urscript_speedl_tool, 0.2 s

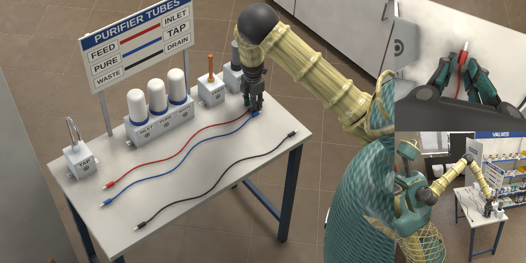R 161 1685 1547, 5 100 3, 56 0 -83, 29. Camera 1707, -3 77 64, 100 3 0

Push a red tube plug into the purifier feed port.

speedl(in_tool([-0.003, 0.002, 0.005, -0.02, -0.01, -0.02]), a=5)
rq_move(189)
